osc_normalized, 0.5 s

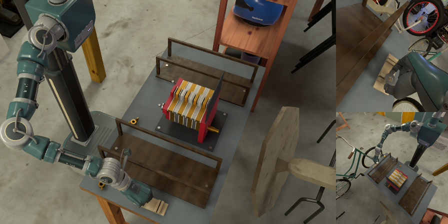R 570 -407 838, 0 1 -100, 100 4 0, 15, tips 16 26 124, 15 67 125, 6 44 67, -10 40 59, -21 40 53. Base. Camera 834 -763 2048, -23 52 -82, 91 41 0

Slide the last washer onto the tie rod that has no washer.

[0.002, 0.006, 0.654, 0.000, 0.000, 0.000, 1.00, 0.002, 0.010, 0.000, 0.000, 0.000, 0.000, 0.000, 0.007, -0.021, 0.001, 0.010, -0.008, -0.002, 0.005, -0.007, 0.000, 0.000, 0.000]
